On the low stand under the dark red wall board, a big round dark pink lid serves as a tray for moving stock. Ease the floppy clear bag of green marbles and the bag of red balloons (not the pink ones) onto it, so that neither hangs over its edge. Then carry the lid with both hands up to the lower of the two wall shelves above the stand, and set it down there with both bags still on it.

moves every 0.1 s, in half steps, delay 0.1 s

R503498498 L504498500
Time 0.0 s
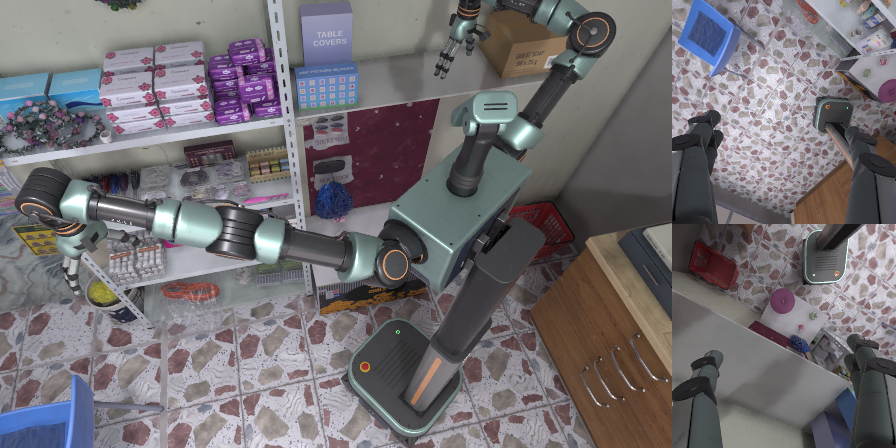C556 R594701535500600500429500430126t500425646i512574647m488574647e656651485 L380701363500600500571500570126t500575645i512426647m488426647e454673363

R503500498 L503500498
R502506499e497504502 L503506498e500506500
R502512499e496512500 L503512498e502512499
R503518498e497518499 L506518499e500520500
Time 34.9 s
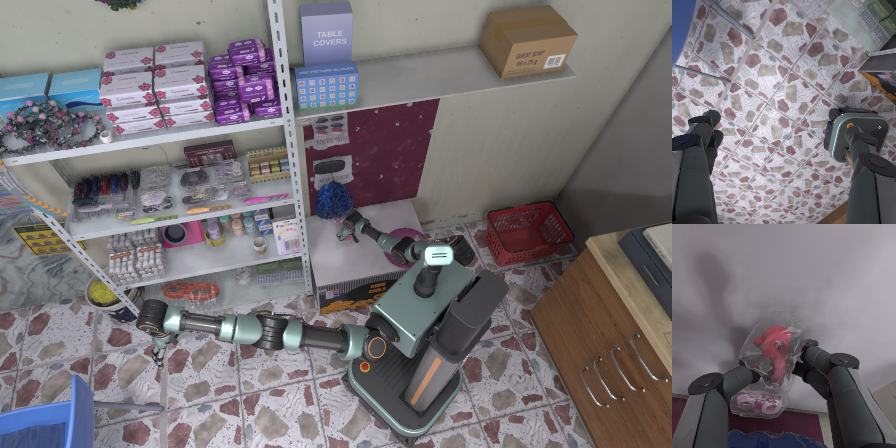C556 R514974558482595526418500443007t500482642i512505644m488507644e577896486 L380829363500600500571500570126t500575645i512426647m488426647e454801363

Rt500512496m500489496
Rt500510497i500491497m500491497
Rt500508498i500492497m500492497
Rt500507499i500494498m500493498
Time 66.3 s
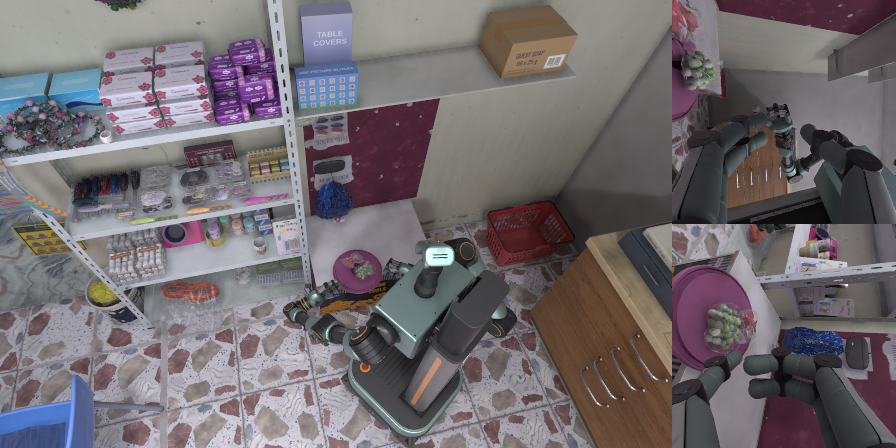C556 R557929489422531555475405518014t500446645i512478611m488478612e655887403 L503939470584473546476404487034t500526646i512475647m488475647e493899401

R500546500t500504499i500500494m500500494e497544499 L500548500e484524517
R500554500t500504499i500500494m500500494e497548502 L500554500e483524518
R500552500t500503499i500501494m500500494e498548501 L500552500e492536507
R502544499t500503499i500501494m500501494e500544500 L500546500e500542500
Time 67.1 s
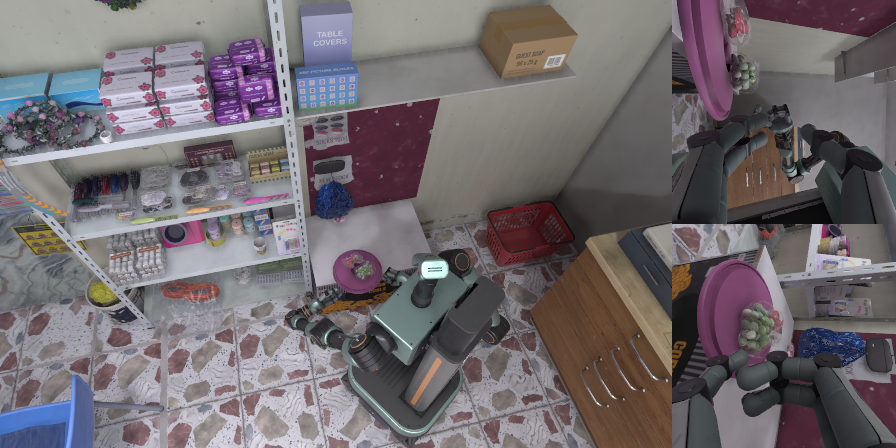C556 R557949489422531555475405518007t500454643i512478598m488478598e655907403 L503959470584473547477404487034t500526646i512475647m488475647e490915404

R502542499t500501499e500544500 L498544501e500544500
R500544500t500501499e500544500 L500546500e502544499
R500546500e498544501 L500548500e502546499
R500544500e500544500 L498546501e500544500
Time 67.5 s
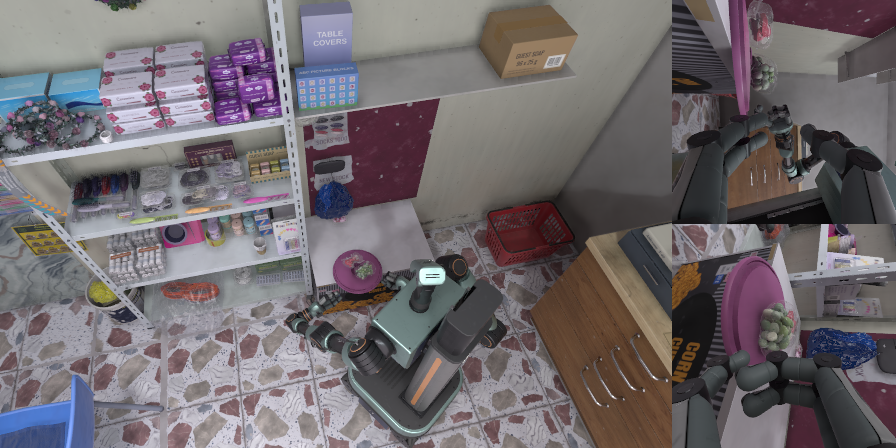C556 R557959489422531555475405518005t500456642i512478598m488478598e655917403 L503969470584473547477404487034t500526646i512475647m488475647e490925404

R502542499e499542498 L498542501e500544500
R501538497e501542497 L500540500e502546499
R502528499e501540497 L500532500e521568480
R500516500e501526497 L501518502e521552480
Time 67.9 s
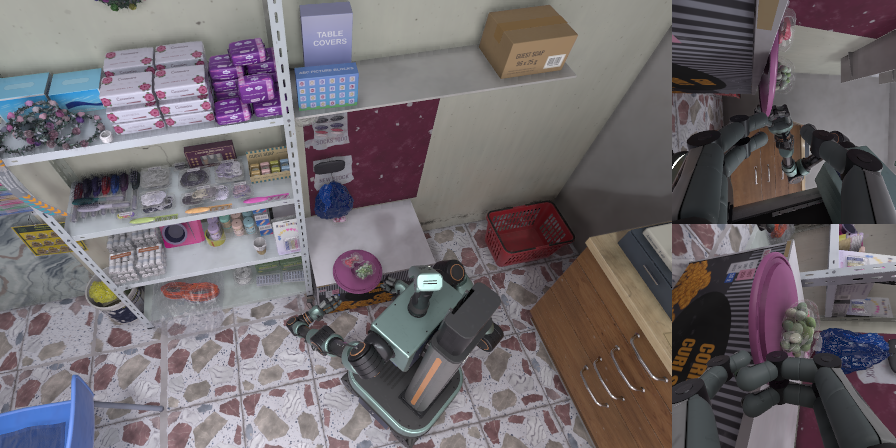C556 R557969489422531555475405518005t500456642i512478598m488478598e655927403 L503978470584473547476404487034t500526646i512475647m488475647e490935403

hold
R500500500 L500498500
hold
hold
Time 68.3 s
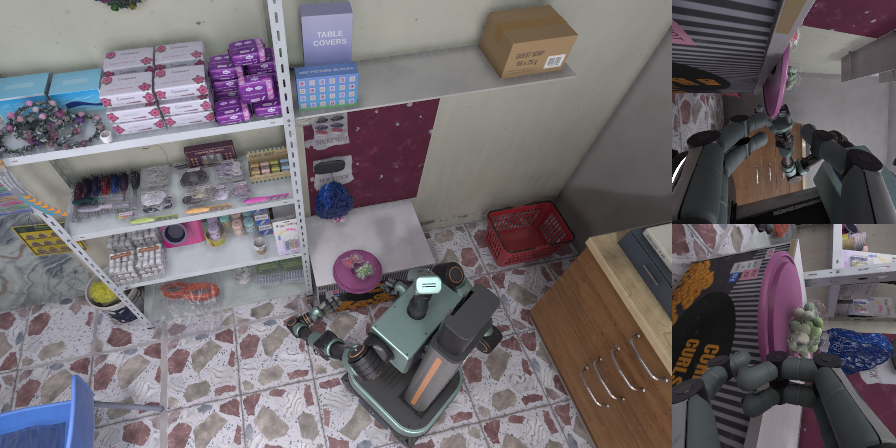C556 R557971489422531555475405518005t500456642i512478598m488478598e655930402 L503981470584473546476404487034t500526646i512475647m488475647e493941401

R498500501
R482502513
R466502525
R459500529
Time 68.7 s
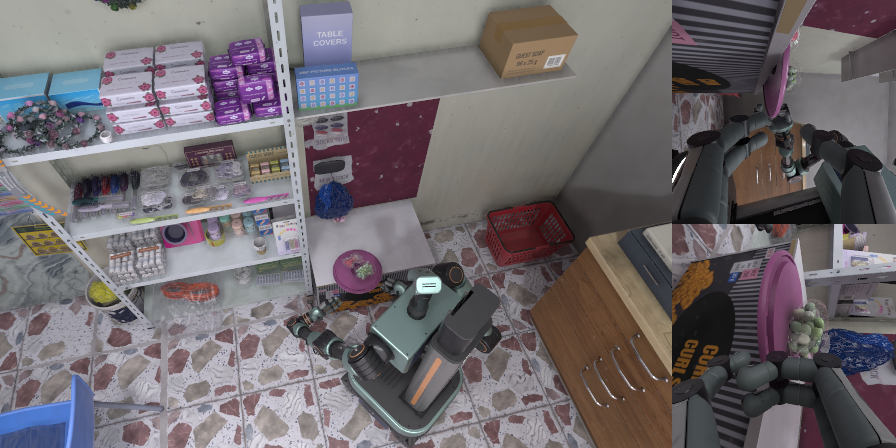C556 R555971490422531555475405518005t500456642i512478598m488478598e653932403 L503981470584473546476404487034t500526646i512475647m488475647e492941402

R460500527
R467500522
R472502519
R479504515
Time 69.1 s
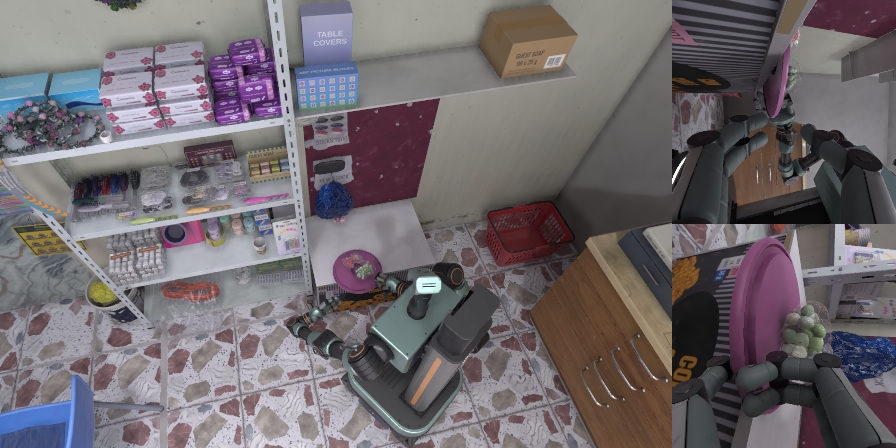C556 R546972496422531555475405518005t500456642i512478598m488478598e644940406 L503981470584473546476404487034t500526646i512475647m488475647e492941402

R486506511
R493504504
hold
hold
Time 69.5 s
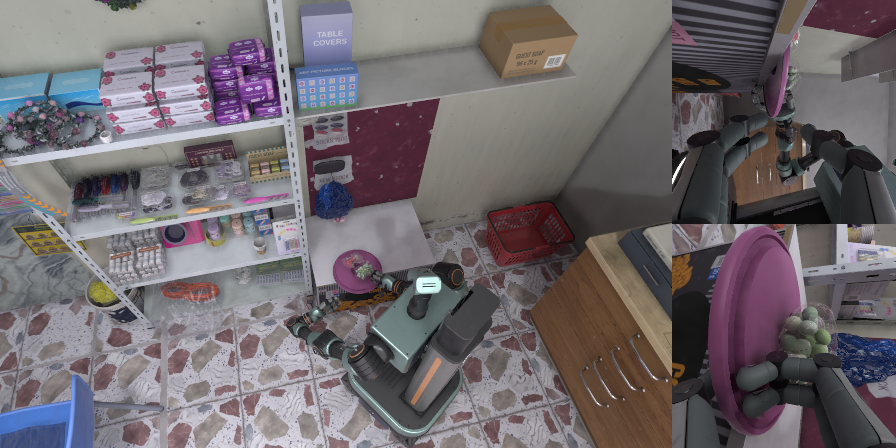C556 R543973499422531555475405518005t500456642i512478598m488478598e641943408 L503981470584473546476404487034t500526646i512475647m488475647e492941402

hold
hold
Rt500513499
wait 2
Rt500506498
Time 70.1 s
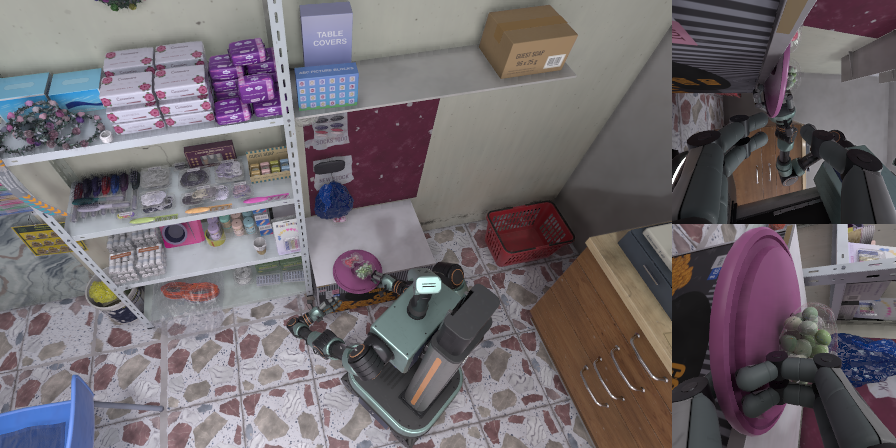C556 R543973499422531555475405518000t500465641i512478598m488478598e641943408 L503981470584473546476404487034t500526646i512475647m488475647e492941402

Rt500504498
Rt500503498
Rt500502498
Rt500502498
Rt500503498m500501500
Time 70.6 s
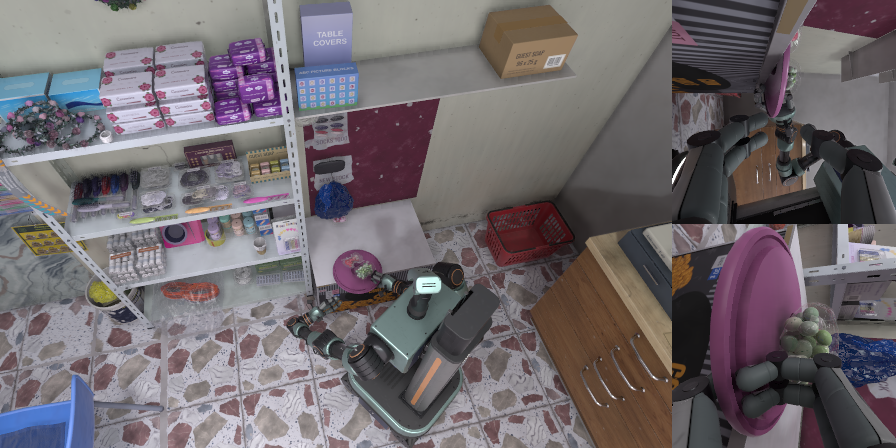C556 R543973499422531555475405518000t500467640i512478597m488478597e641943408 L503981470584473546476404487034t500526646i512475647m488475647e492941402

R500498500
hold
hold
hold
Ri500500501m500499501
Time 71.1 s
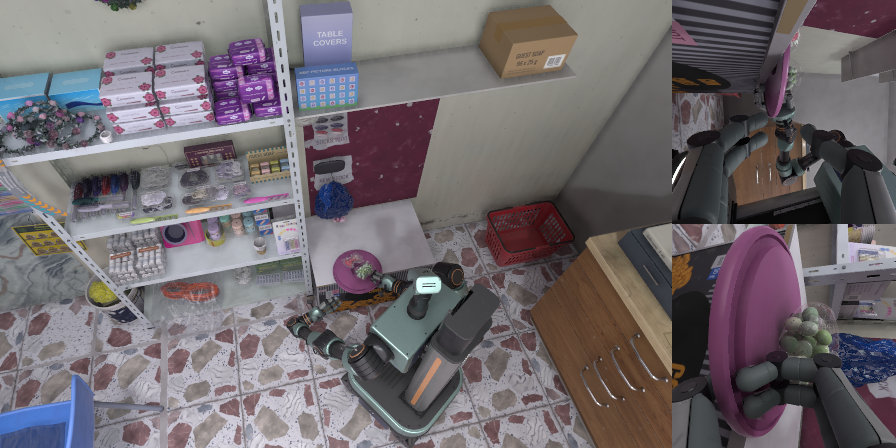C556 R543973499422531555475405518000t500467639i512478597m488479597e641943408 L503981470584473546476404487034t500526646i512475647m488475647e492941402

hold
hold
hold
hold
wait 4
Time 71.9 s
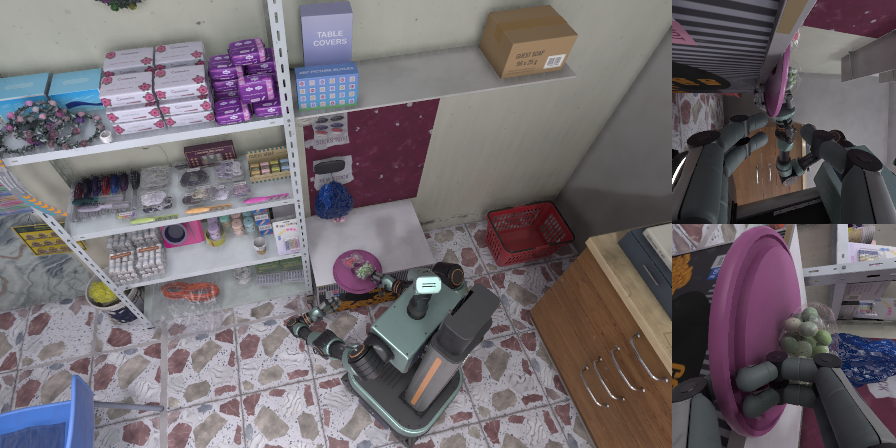C556 R543973499422531555475405518000t500467639i512478597m488478597e641943408 L503981470584473546476404487034t500526646i512475647m488475647e492941402

hold
hold
hold
hold
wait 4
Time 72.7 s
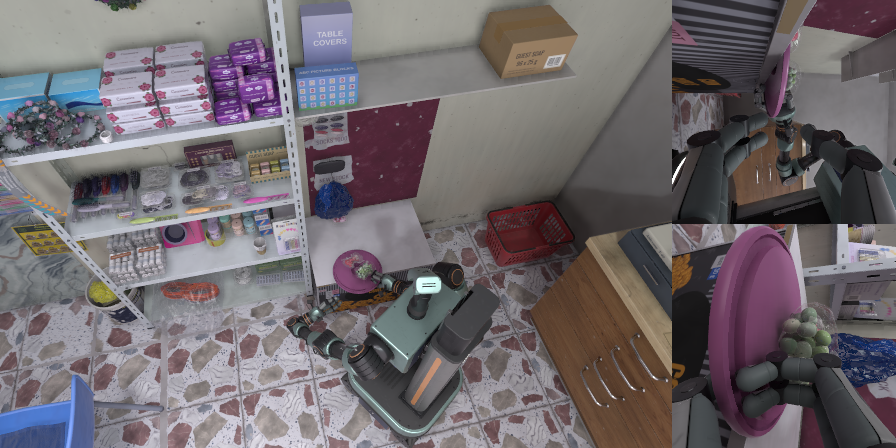C556 R543973499422531555475405518000t500467639i512478597m488478597e641943408 L503981470584473546476404487034t500526646i512475647m488475647e492941402

hold
hold
hold
hold
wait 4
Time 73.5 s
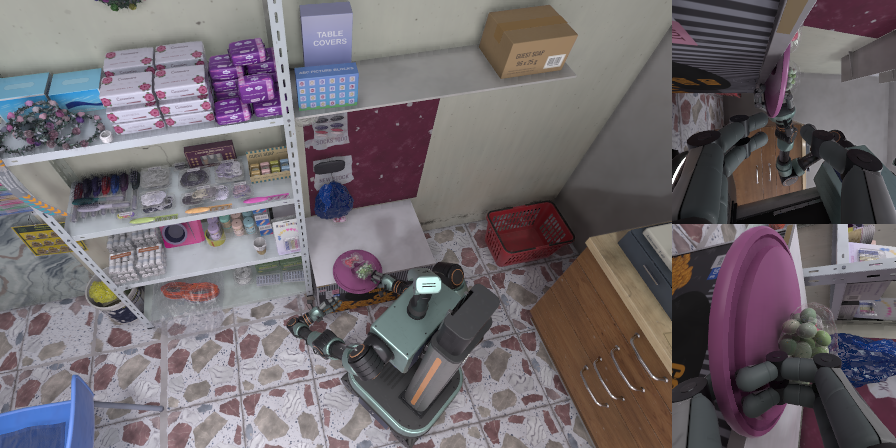C556 R543973499422531555475405518000t500467639i512478597m488478597e641943408 L503981470584473546476404487034t500526646i512475647m488475647e492941402

hold
hold
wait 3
R501494497504500507500
R504494495507500512500
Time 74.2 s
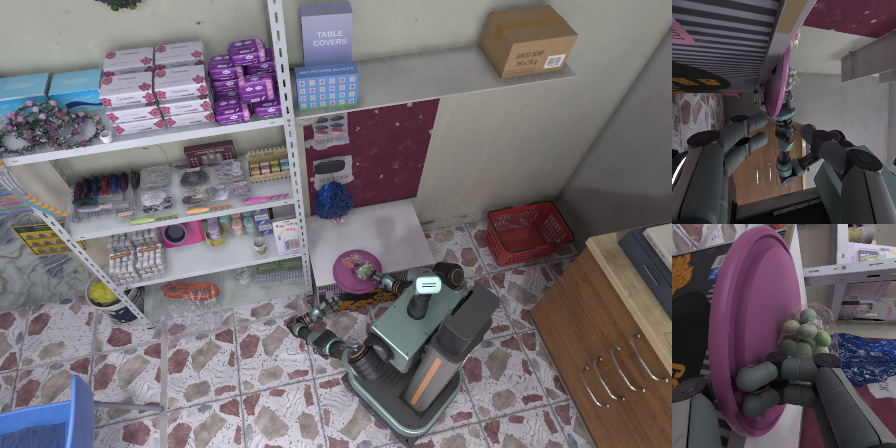C556 R543973499422531555475405518000t500467639i512478597m488478597e641943408 L503981470584473546476404487034t500526646i512475647m488475647e492941402

R505494490507498512500 L503496501
R507496484506494510500 L504496500
R506496482509494511500i500500499m500500499 L505496501
R504496476508492509500 L521492511
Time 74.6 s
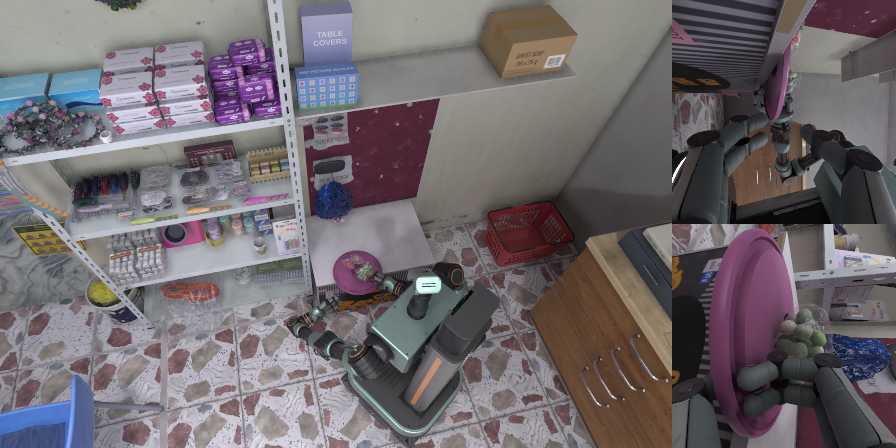C556 R544972497419522555482402513000t500465639i512479598m488479598e643942408 L503981470584473546476404487034t500526646i512475647m488475647e494942401

R504496467504488507500m500499499 L537488519
R503496470501488506500i500499499m500498499 L537488519
R500494481502492503500 L528490516
R499496491502496503500 L517492508
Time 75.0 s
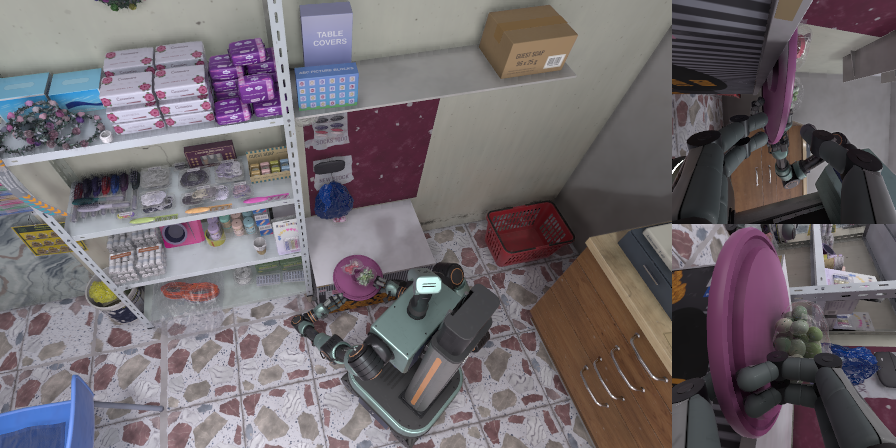C556 R544972491414516549486401508000t500464639i512479597m488480598e646939407 L509979473584473546476404487034t500526646i512475647m488475647e501947398

Ri500500501m500498500 L507496503
hold
R500494500m500497500
Rm500496499
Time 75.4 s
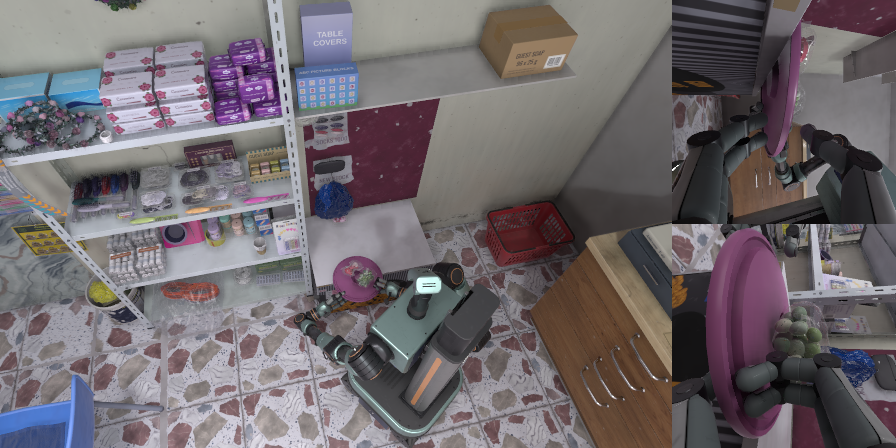C556 R544972490413515548487401507000t500463639i512478597m488479598e647939407 L512979475584473546476404487034t500526646i512475647m488475647e503948398

hold
hold
hold
hold
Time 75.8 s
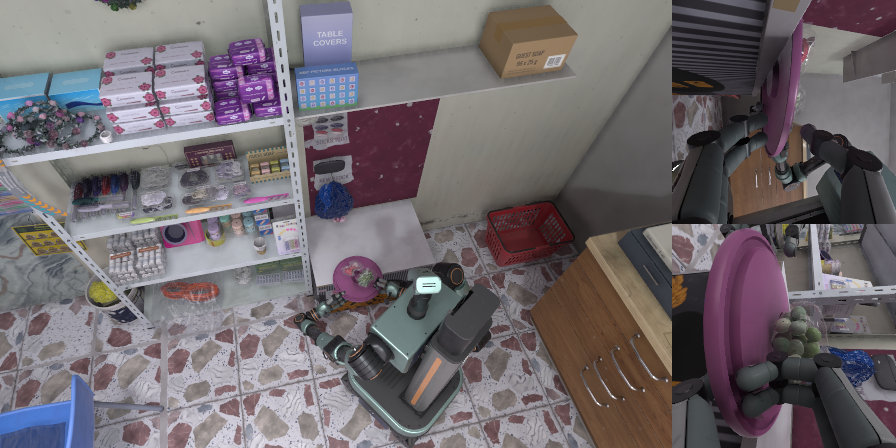C556 R545972490413515548487401507000t500462640i512478598m488478598e647939407 L511979475584473546476404487034t500526646i512475647m488475647e503948398

hold
hold
Lt500494500i500505500m500505500
hold
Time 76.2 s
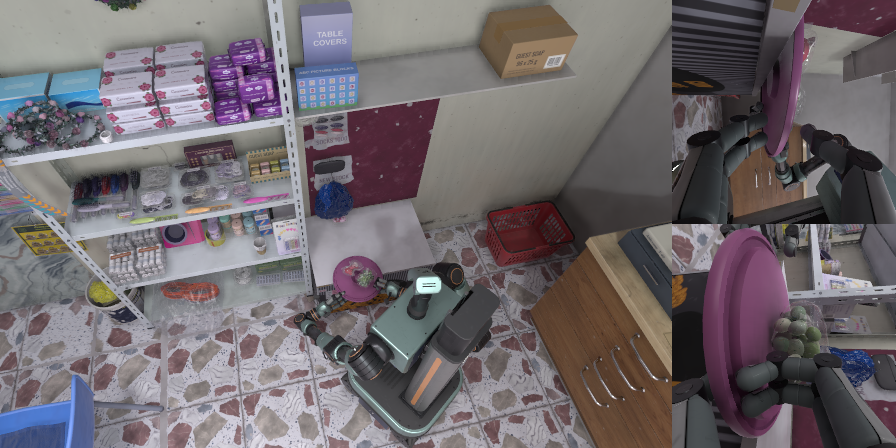C556 R545972490413515548487401507000t500462640i512478598m488478598e647939407 L511979475584473546476404487034t500526646i512475647m488475647e503948398

Lt500494500i500505500m500505500
Lt500494500i500505500m500505500
Lt500494500i500505500m500505500
Lt500494500i500505500m500505500
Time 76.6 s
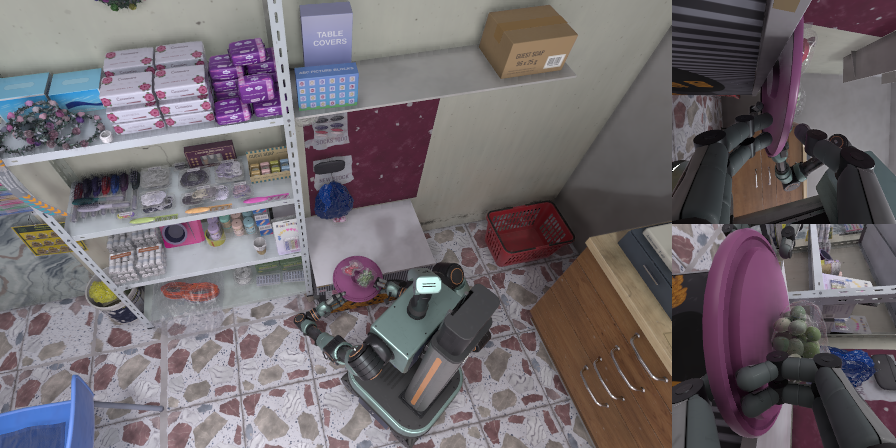C556 R545972490413515548487401507000t500462640i512478598m488478598e647939407 L511979475584473546476404487021t500519646i512481647m488481647e503948398

Lt500494500i500505500m500505500
Lt500494500i500505500m500505500
Lt500494500i500505500m500501500
Lt500494500i500505500
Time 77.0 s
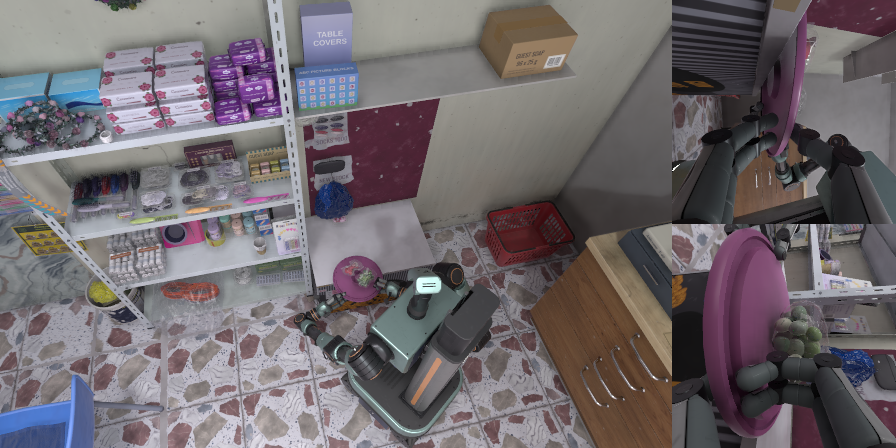C556 R545972490413515548487401507000t500462640i512478598m488477598e647939407 L511979475584473546476404487008t500511646i512487647m488486647e503948398

Lt500496498i500502499m500503499
Lt500488493i500510495m500512495
Lt500479487i500517491m500520491
Lt500475485i500520490m500522490
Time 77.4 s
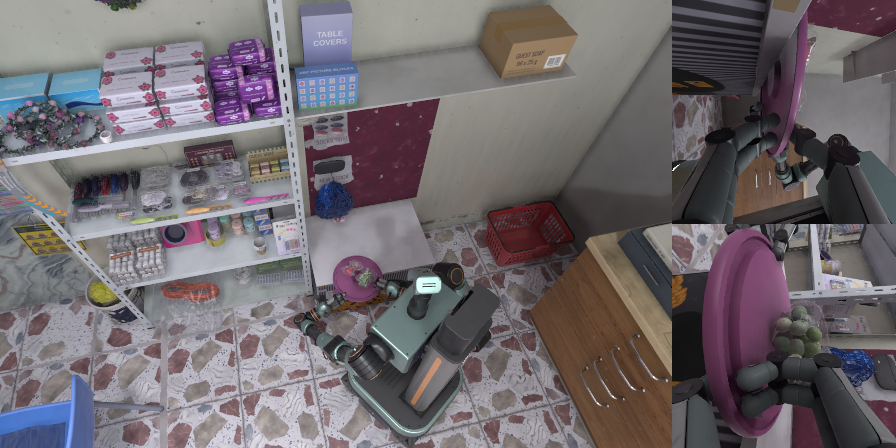C556 R545972490413515548487401507000t500462640i512478598m488477598e647939407 L511979475584473546476404487004t500508646i512488647m488486647e503948398

hold
hold
Lm500520491
R500494500 L499496498
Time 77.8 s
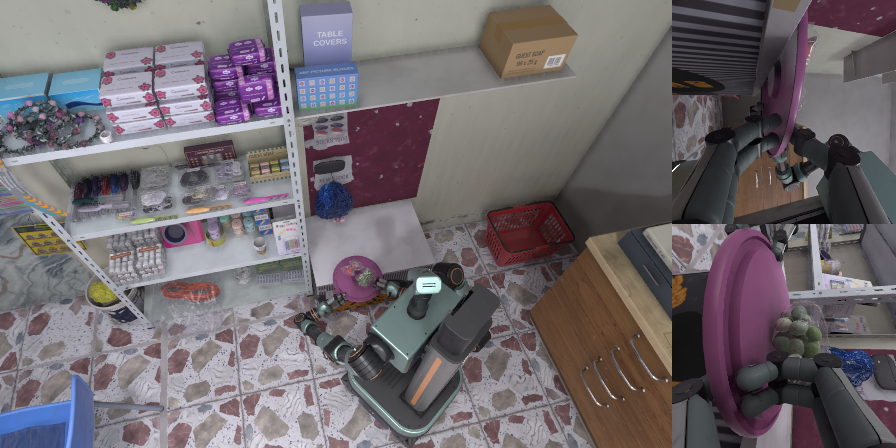C556 R545972490413515548487401507000t500462640i512478598m488477598e647939407 L512979475584473546476404487002t500508645i512489646m488488646e503948398

R499486498e501490502 L499486498e501490497
R499478498e501480502 L499478498e500480500
R500478500e502480503 L499480498e498478501
Le498488501
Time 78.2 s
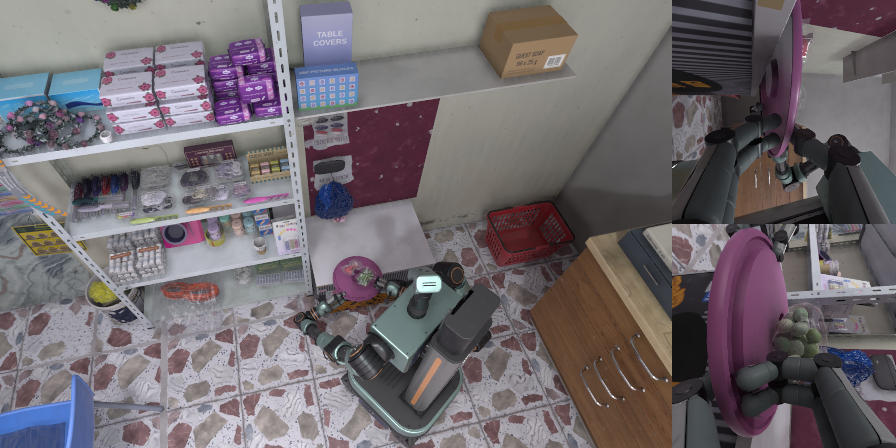C556 R544970489413515548487401508000t500462640i512478598m488477598e647937406 L511976475584473546476404487002t500508645i512489646m488488646e504946398

hold
hold
hold
hold
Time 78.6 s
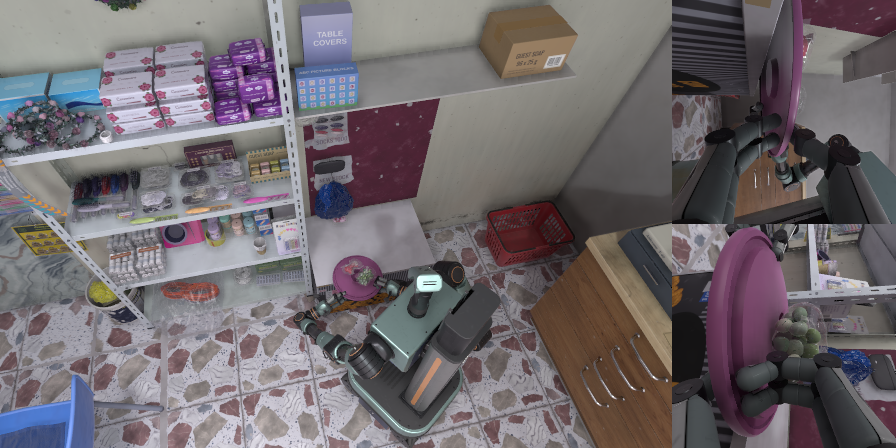C556 R544969490413515548487401508000t500462640i512478598m488477598e647936407 L511975475584473547476404488002t500508645i512489646m488488646e503945398

hold
hold
hold
hold
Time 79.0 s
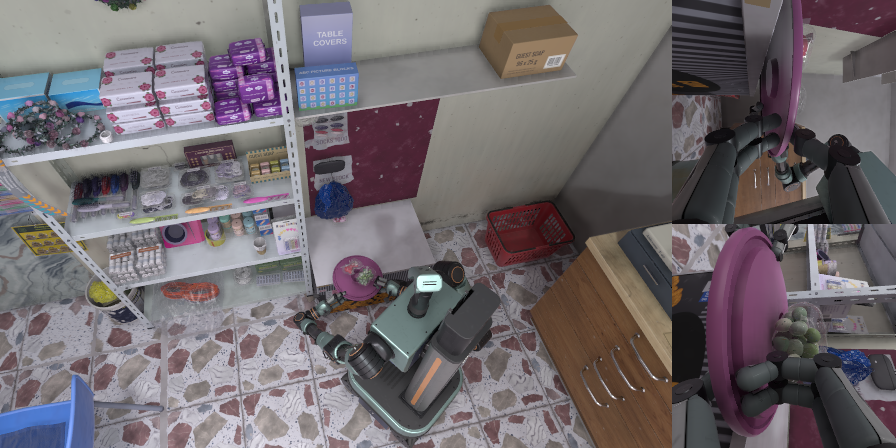C556 R544969490413515548487401508000t500462640i512478598m488477598e647936407 L511975475584473547476404488002t500508645i512489646m488488646e503945398

hold
hold
hold
hold
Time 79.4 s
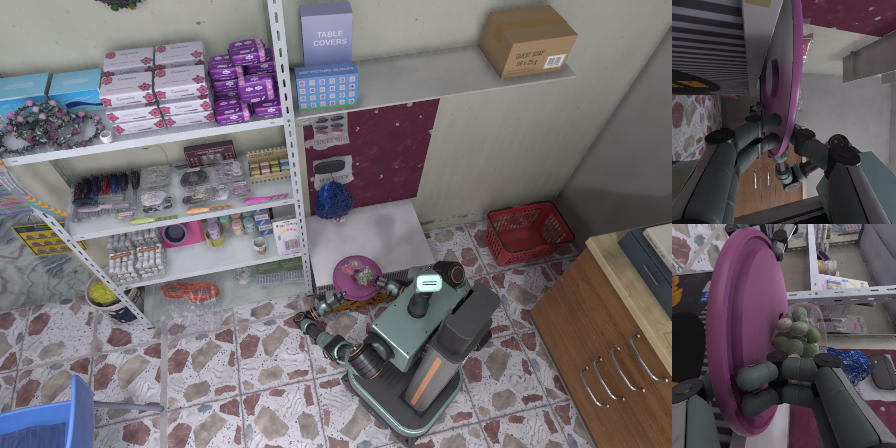C556 R544969490413515548487401508000t500462640i512478598m488477598e647936407 L511975475584473547476404487002t500508645i512489646m488488646e503945398

hold
hold
hold
hold
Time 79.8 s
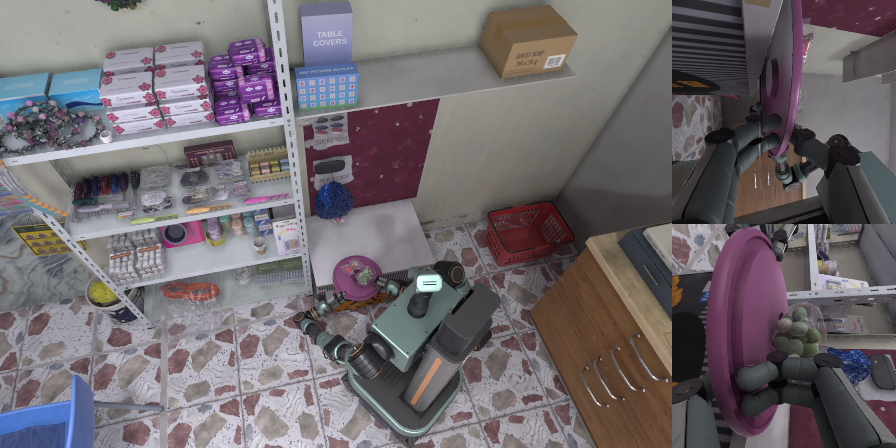C556 R544969490413515548487401508000t500462640i512478598m488477598e647936407 L511975475584473547476404488002t500508645i512489646m488488646e503945398

hold
hold
hold
hold
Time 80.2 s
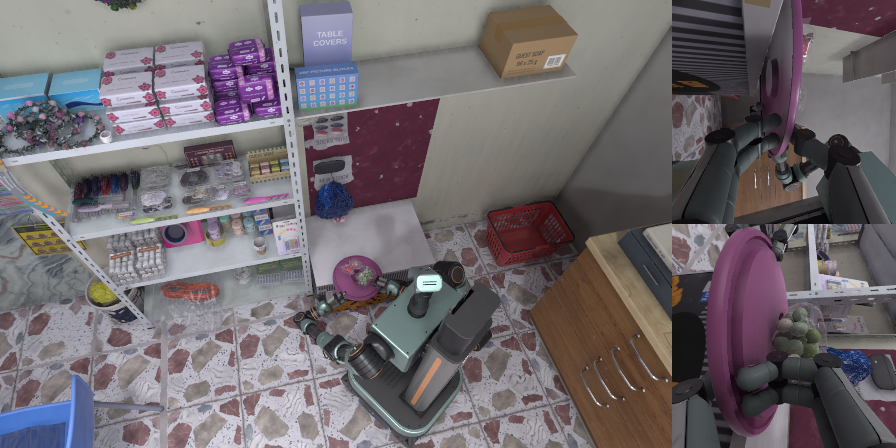C556 R544969490413515548487401508000t500462640i512478598m488477598e647936407 L511975475584473547476404488002t500508645i512489646m488488646e503945398

hold
hold
hold
hold
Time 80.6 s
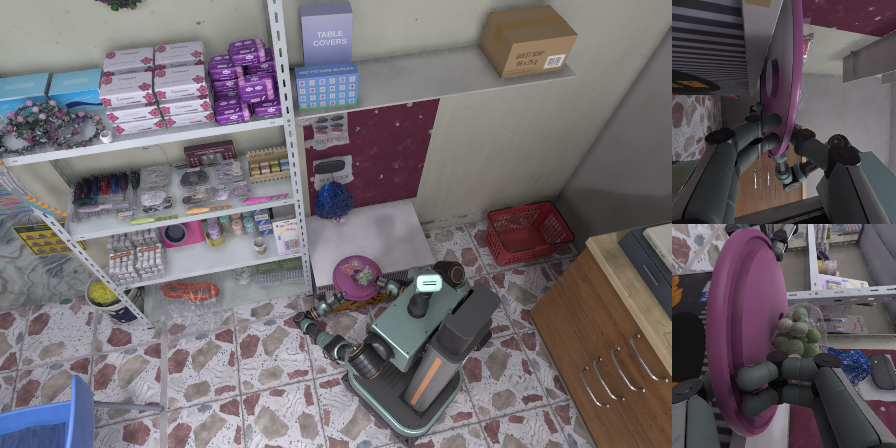C556 R544969490413515548487401508000t500462640i512478598m488477598e647936407 L511975475584473547476404487002t500508645i512489646m488488646e503945398

hold
hold
hold
hold
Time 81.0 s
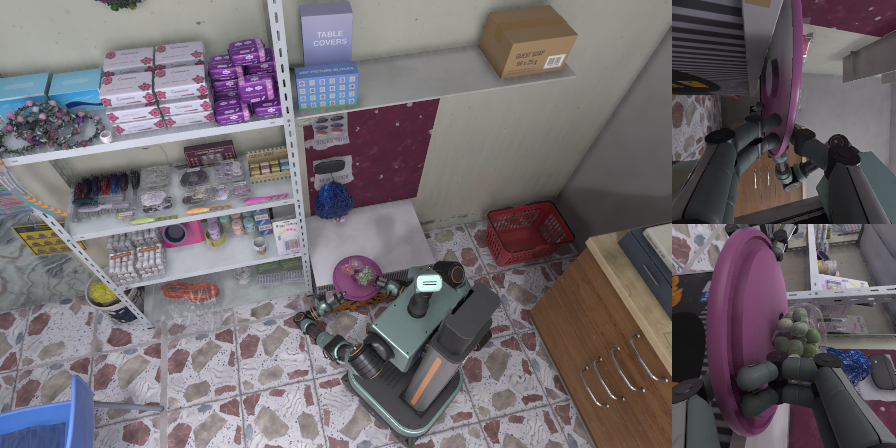C556 R544969490413515548487401508000t500462640i512478598m488477598e647936407 L511975475584473547476404488002t500508645i512489646m488488646e503945398

hold
hold
hold
hold
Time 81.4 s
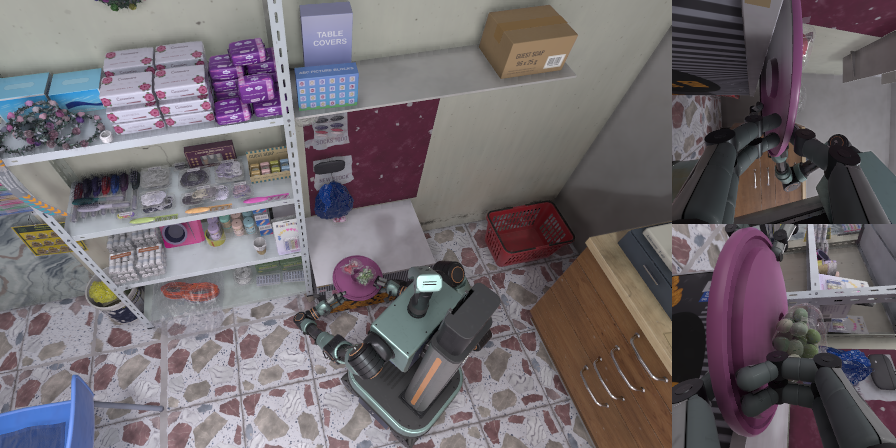C556 R544969490413515548487401508000t500462640i512478598m488477598e647936407 L511975475584473547476404488002t500508645i512489646m488488646e503945398

hold
hold
hold
hold
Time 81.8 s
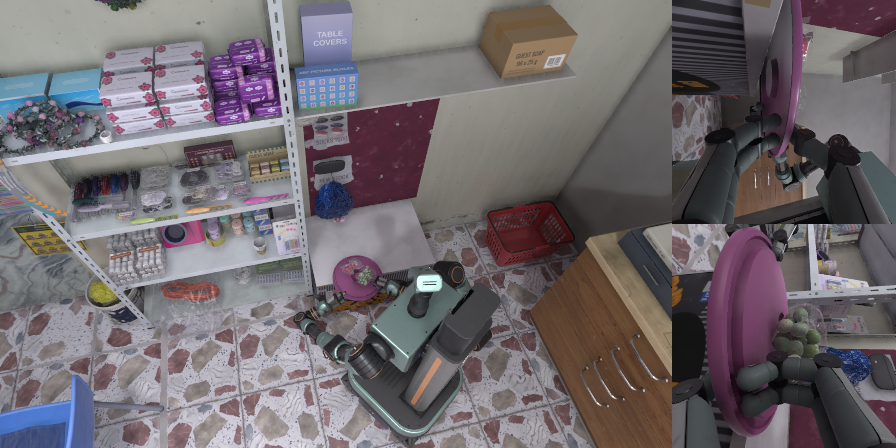C556 R544969490413515548487401508000t500462640i512478598m488477598e647936407 L511975475584473547476404488002t500508645i512489646m488488646e503945398

hold
R490480499501492502500 L494482490502492499500
R480464498501486502500 L489468481502486499500
R473452498501480502500 L485456472500482500500
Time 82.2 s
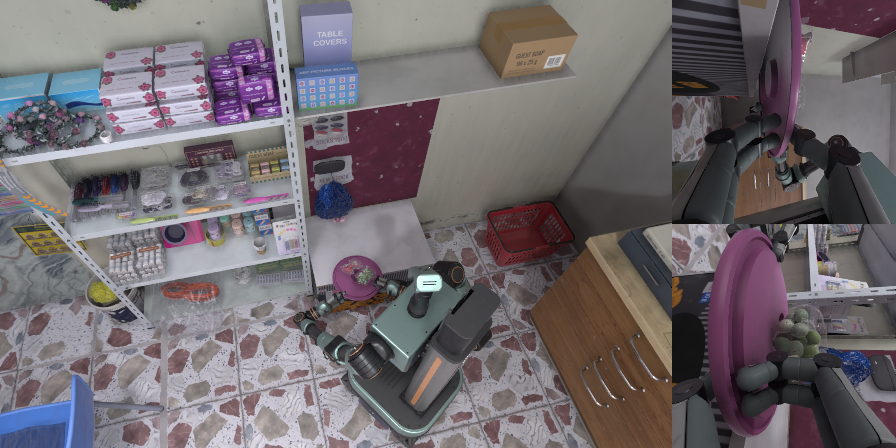C556 R544968490412515546487401507000t500461640i512478598m488477598e647936408 L511974474583473548477404487002t500508645i512489646m488489646e505947395

R470446497499478503500 L484448470500478500500
R467438499499476503500 L483438468502476499500
R462426499499472503500 L482428466503472498500
R458416500501470502500 L484418465503470498500
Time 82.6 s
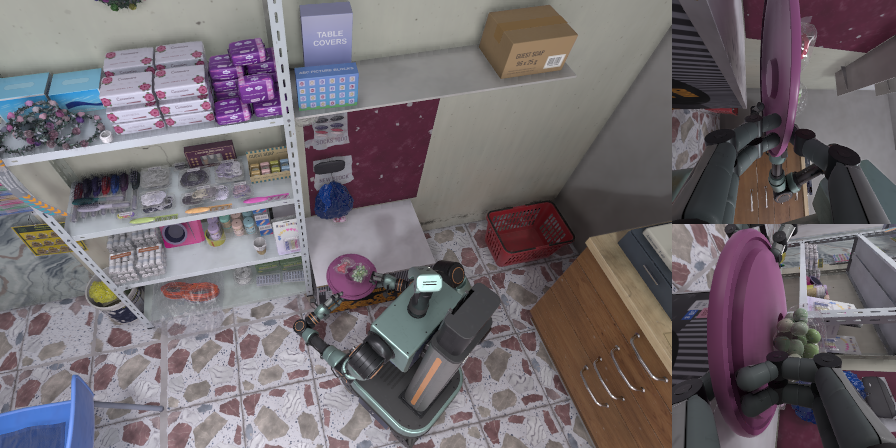C556 R537957489406515531486401505000t500461640i512478598m488477598e649940417 L507963468575474561480403484002t500508645i512489646m488489646e516954378

R457406498502468503500 L484408465502468499500
R457398498500470504500 L485400467502468499500
R455392499500470504500 L486394469502470499500
R457392498500472504500 L487394471504472500500
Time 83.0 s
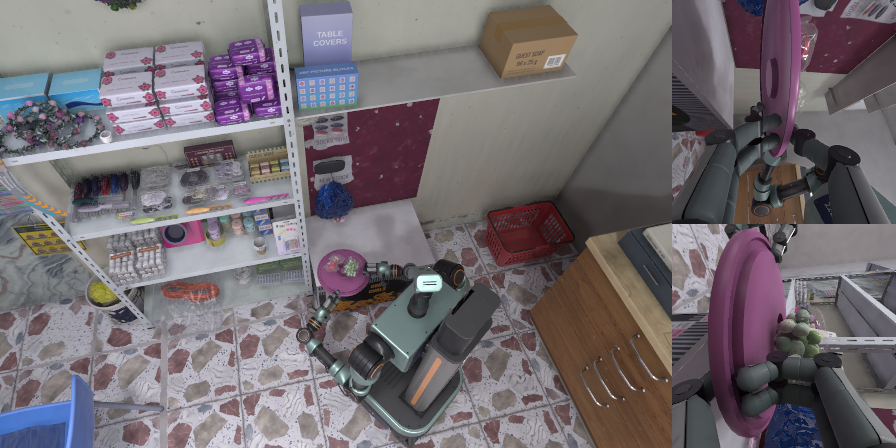C556 R527938488401514509486401501000t500461640i512478598m488477598e648947438 L503944462558474577484403480002t500508645i512489646m488489646e524956360

R458390497499474503500 L487392475504474500500
R462392495499478503500 L488394479502478499500
R465390496502482503500 L487394482502482499500i500520491m500518492
R466388495502484503500 L485392483504484500500
